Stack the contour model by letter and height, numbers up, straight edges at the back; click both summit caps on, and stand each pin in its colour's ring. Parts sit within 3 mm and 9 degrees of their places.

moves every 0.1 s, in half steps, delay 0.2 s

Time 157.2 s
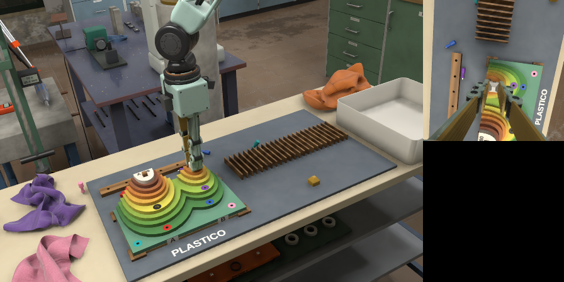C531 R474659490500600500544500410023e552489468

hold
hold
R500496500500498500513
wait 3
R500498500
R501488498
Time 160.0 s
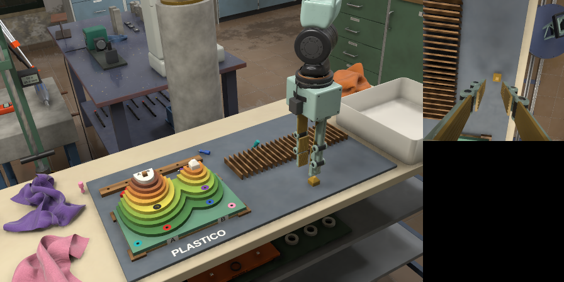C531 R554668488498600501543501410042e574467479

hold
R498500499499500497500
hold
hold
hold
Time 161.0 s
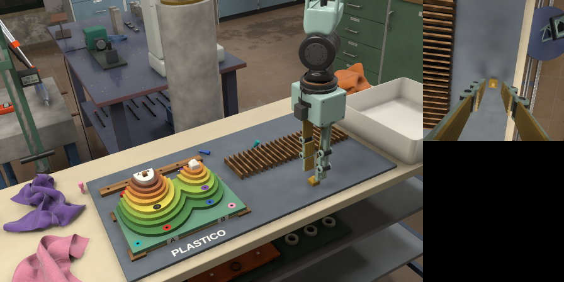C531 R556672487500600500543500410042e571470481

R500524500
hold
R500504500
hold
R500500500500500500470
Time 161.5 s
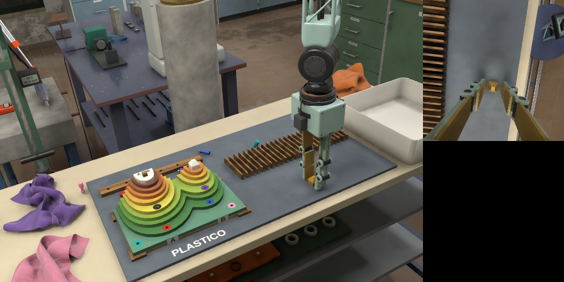C531 R556679487500600500542500409042e567476483

R500500500
hold
hold
hold
hold
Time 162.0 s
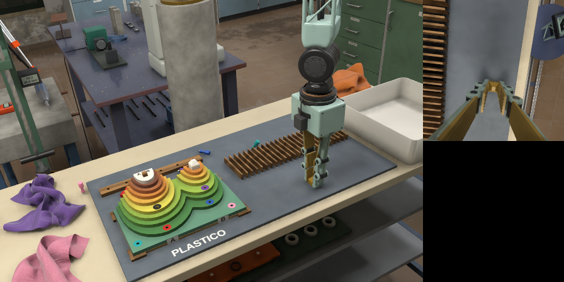C531 R557678487500600500542500409024e567476483

R500498500
R494488500
R485476499
R461462496500498500500
R434458493500496500500
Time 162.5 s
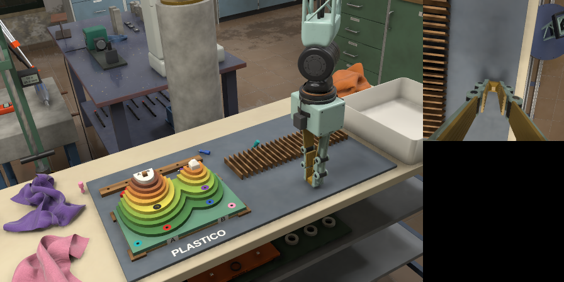C531 R556677487500600500542500409023e567476482

R408456490500496500500
R393460489
R388464487501496503500
R390464487
R390464487
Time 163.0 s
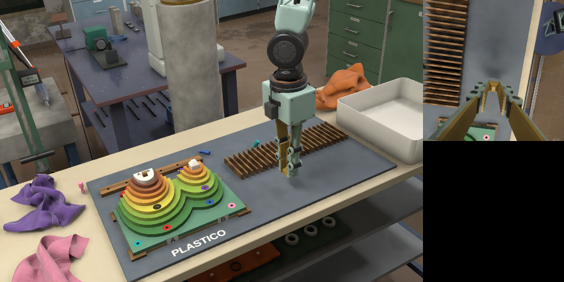C531 R535666485501600500544500410023e569469473

R390464487
R388466487499498504500
R390466487
R390472487
R388476487499500504500
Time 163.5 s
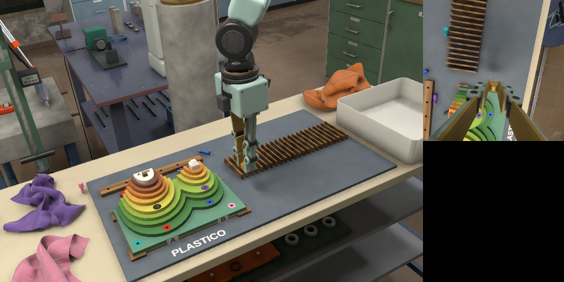C531 R507657482501600500546500411023e565471465

R385480488
R385482488499500502500
R383484487
R383484487
R385484488501502504500
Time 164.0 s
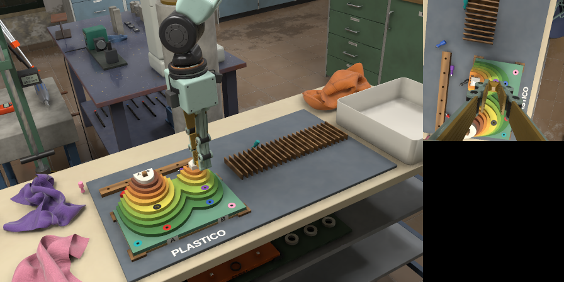C531 R478650478503600500546498411023e557480460

R386484486
R396490488500502506500
R410498491
R440506495
R467510497
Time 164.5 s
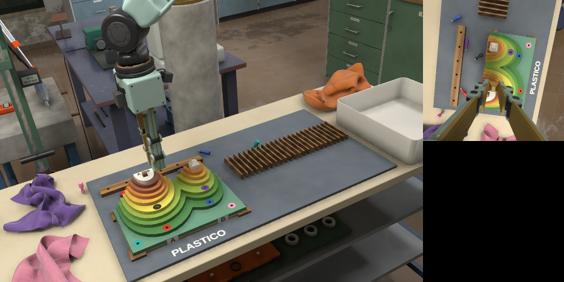C531 R449646475503600500545498411023e545496457

R488508498
R496502499501502504500
hold
hold
R499506502
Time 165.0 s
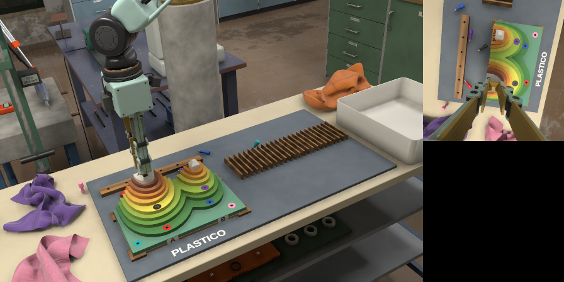C531 R443647474500600500544500410023e542501456

R499512504500498500500
R499518504
R499520502
R500522500
R500522500
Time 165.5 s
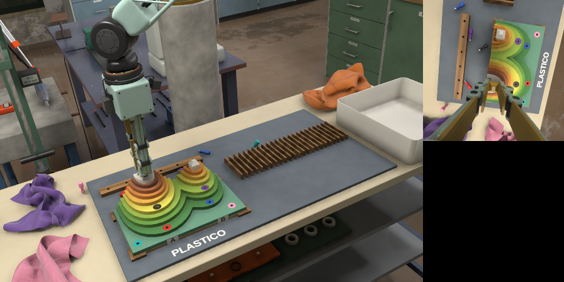C531 R443650474500600500545500411023e541503456

R500524500
R498530499
R498536499
R498540499
hold
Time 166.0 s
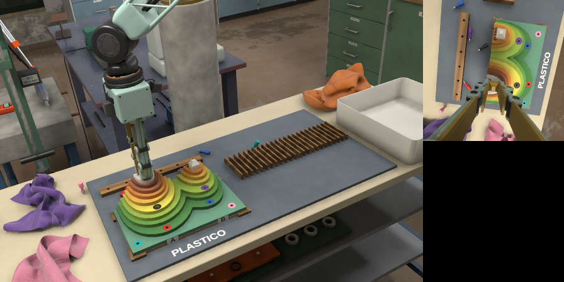C531 R443651474500600500545500411023e540504456

hold
R500536500
R500528500
R498518499
R498508499
R498502499
R498498499
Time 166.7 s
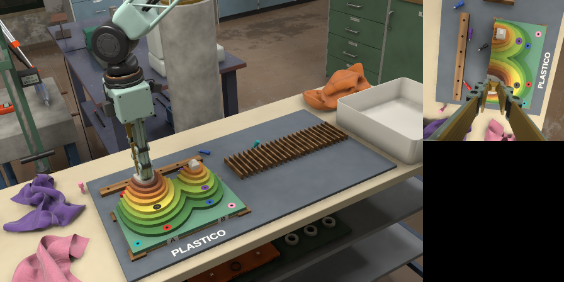C531 R443651474500600500545500411023e541504456

R498496499
hold
hold
R498496499500500500513
hold
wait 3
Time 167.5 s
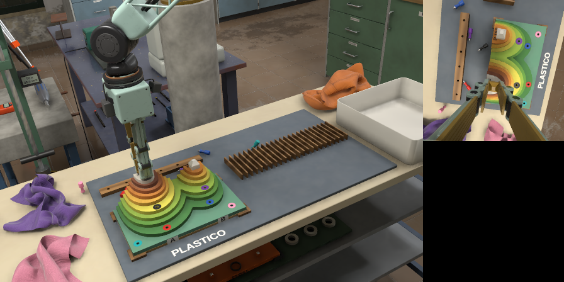C531 R443651474501600500545500411027e541504456

hold
R502496501
R500488500
R497472503499500502500
R492456505
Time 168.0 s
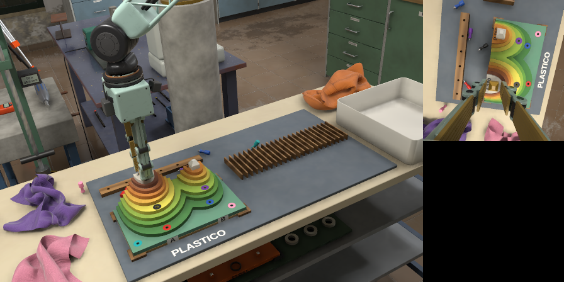C531 R443651474500600500545500411036e541503456

R478456513494500506492
R455472524488498510500
R437500539484496515500
R425526547481494518500
R420544550478494524500
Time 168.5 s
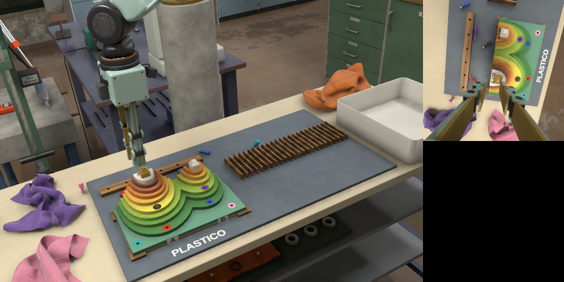C531 R438642477496600496546499411028e543501459

R420556550480494527500
R421560548481494529500
R422562546483494530500
R423564547485494531500
R421562548486496533500
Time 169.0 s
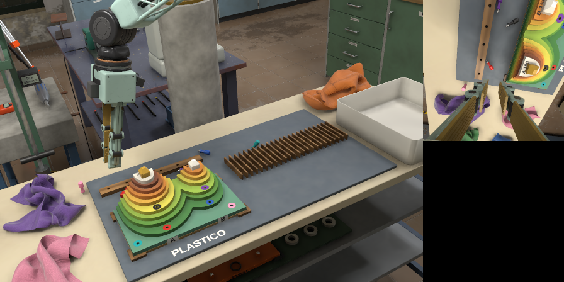C531 R418651488480596480552492415028e538521475

R424560545490496535500
R429560542492496533500
R444550531494498528500
R463538520497500520500
R480520508497502514500
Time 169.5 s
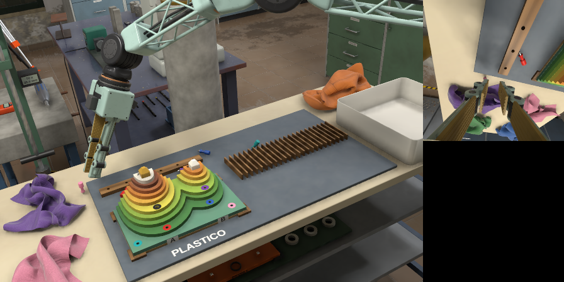C531 R399666500461587468558496419028e534549487

R491510501499502508500
hold
hold
hold
R499508497
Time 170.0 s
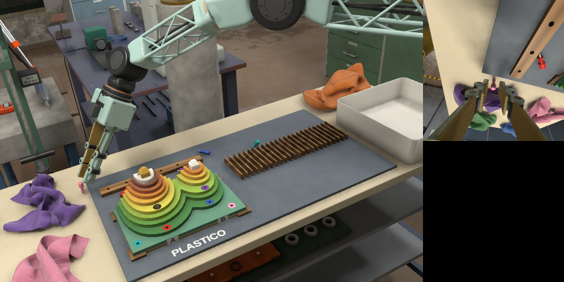C531 R394672502454582466558500419028e534556490

R498518495
R496526494
R494528494
R493522495
R495518496
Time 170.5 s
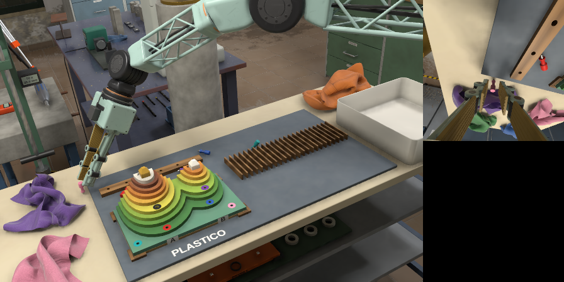C531 R394675501454582467558500419028e534558490

hold
hold
hold
R500500500500500500472
hold
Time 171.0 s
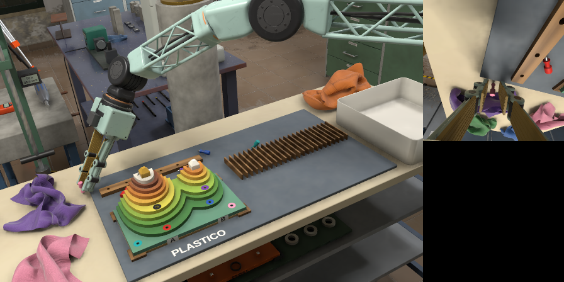C531 R393678501453582467558500419028e533562489

hold
hold
hold
hold
R502498501
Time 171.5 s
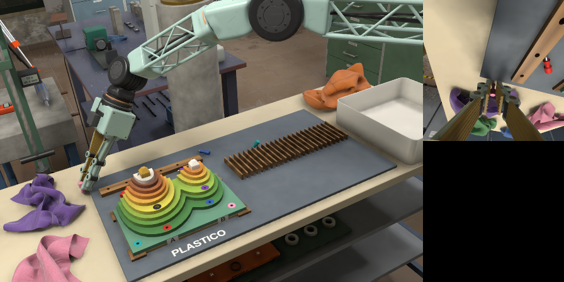C531 R393678501453582467558500419013e533562489

R506490500500498500500
R515476499503496499500
R536458494505488498500
R556442486506478494500
R574432478509470493500
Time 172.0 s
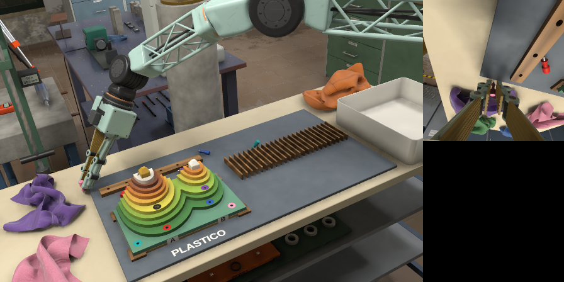C531 R394676501453582466559501419012e534558489

R587430472510464491500
R590430469510462491500
R592430470508462490500
R590432469507460492500
R590430469506458494500
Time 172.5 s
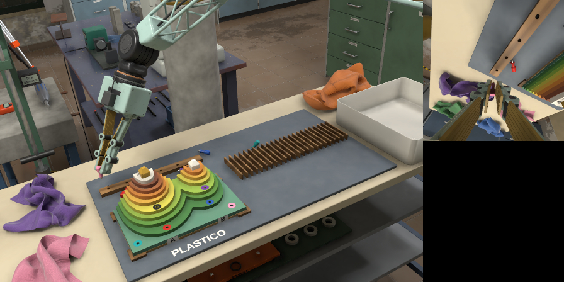C531 R413660496462585464576507436012e540529488

R589430471505460493500
R589436471505460493500
R591452472505460493500
R592472470503458492500
R592506470499460491500
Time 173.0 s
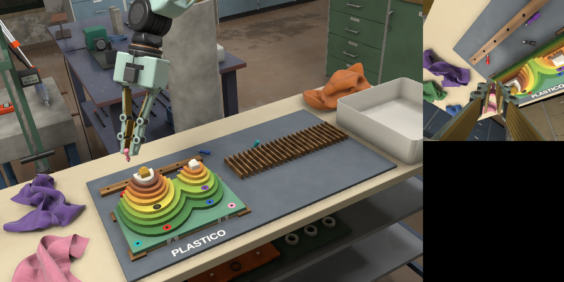C531 R436642488476588460593509464012e549504485

R595534468497460490500
R596554469493460489500
R596560469494460487500
R598562470493460489500
R596560469491460488500
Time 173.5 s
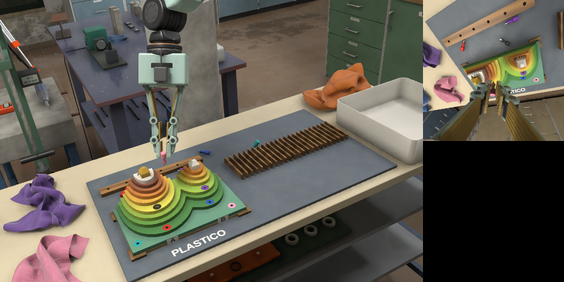C531 R460644480493589455600507497012e552497483

R598558470491460490500
R594560470489460490500
R587560472488466491500
R572556477490470492500
R548544486494480494500
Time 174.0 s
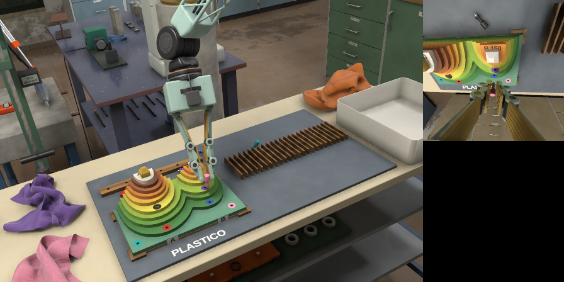C531 R484659472514586450595502530012e549503484

R526530493498488495500
R511516498
hold
R500500500500500500500
hold
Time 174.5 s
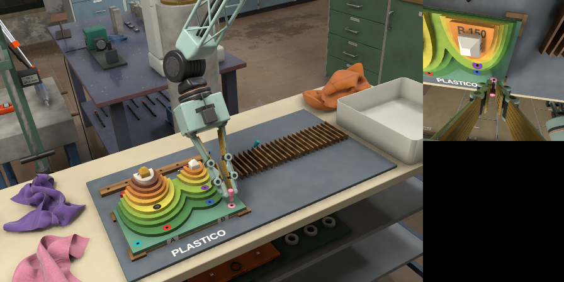C531 R496669469526582449589500545012e546510484

hold
R499504502
R497508501499500502500
R497514501
R500514500
R500514500
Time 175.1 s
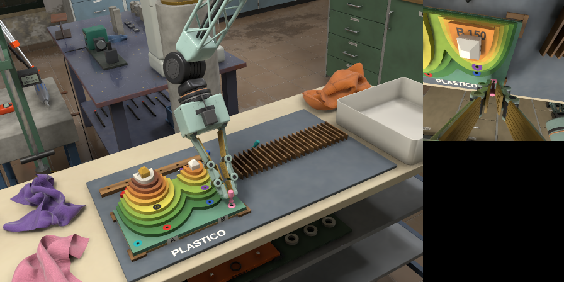C531 R496670469525582449589500545012e545511484

R500510500
R500506500
hold
hold
R500500500500500500511
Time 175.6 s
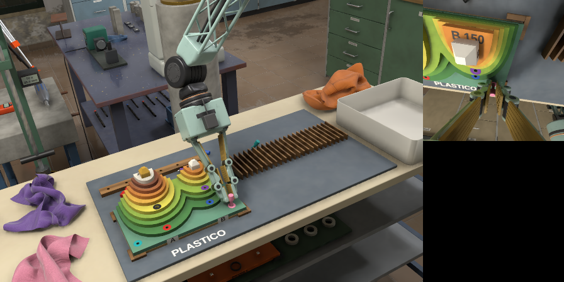C531 R496673469525582449589501545012e545513485

hold
hold
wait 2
R499492502
R498482506
R501470522503496503500
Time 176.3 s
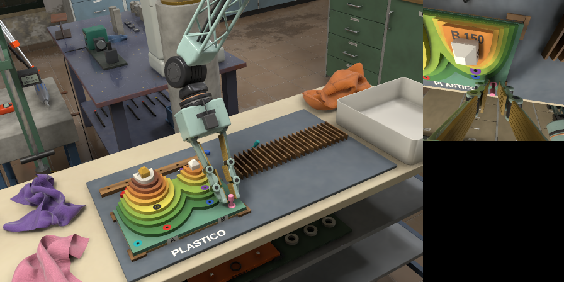C531 R496673469525582449589501545024e545513485

R508466537505492508504
R517470557509486516500
R526478574512480519500
R529482583514476520500
R529484585516474521500
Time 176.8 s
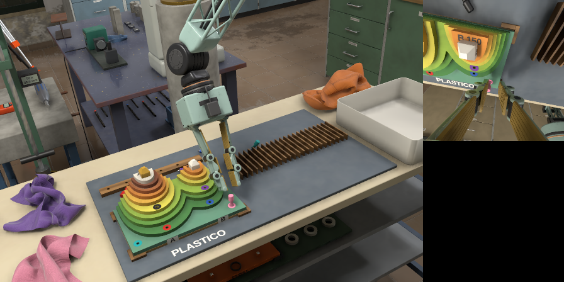C531 R497667476523585453587504550028e549505487

R530486586517474519500
R530488586517472519500
R530494586517472517500
R532498586520472516500
R532504586520470516500
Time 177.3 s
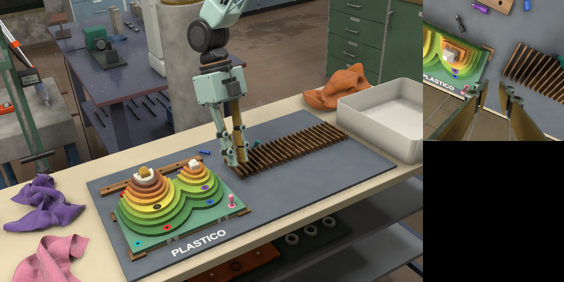C531 R505663498514593467572513568028e559492493

R532510588518468515500
R532514588519468513500
R532514586519470511500
R529512579517472511500
R526516569516476508500
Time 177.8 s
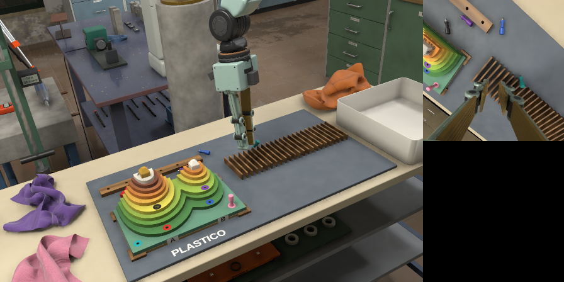C531 R513664521506598483549512586028e568486499

R518516549513482505500
R510512525508490503500
R503508510
hold
R498500499503500499500
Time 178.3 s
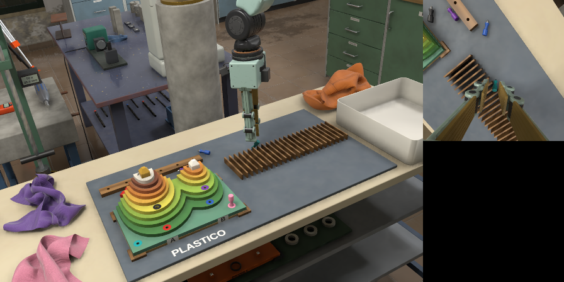C531 R518667535501600493532506595028e572485505

hold
hold
R500508500501502498500
R499516502501502496500
R497524501501502496500
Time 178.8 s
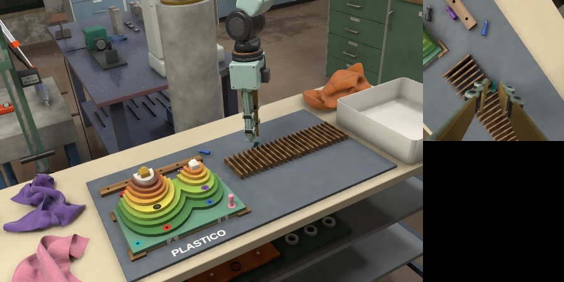C531 R518668536502600494532505595028e571485505

R500524500501502496500
R500520500
R500514500
hold
hold
